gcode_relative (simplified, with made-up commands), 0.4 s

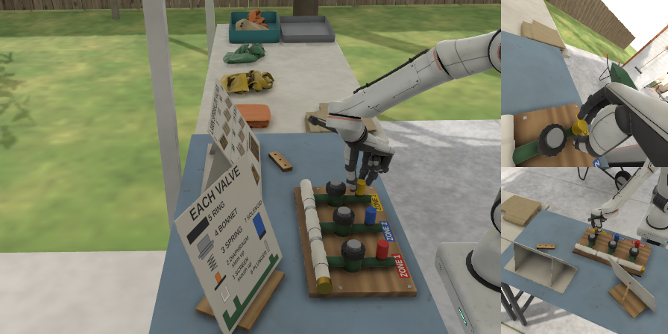R 343 -341 946, 0 0 -100, -72 -70 0, 36, tips 20 33 178, 34 90 178, 8 91 178, -14 61 80, -32 59 73. Base. Camera 631 896 1723, 2 -86 -51, -100 -2 -1

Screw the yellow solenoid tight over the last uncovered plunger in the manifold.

G91 G1 X-0.4 Y0.0 Z0.2 A0.0 B0.0 C0.0 S26.8
M100 (thumb) -0.1 3.7 -0.2
M100 (middle) 1.0 -2.1 0.0
M100 (ring) 0.1 -3.8 10.7
M100 (little) 0.6 -1.4 8.1
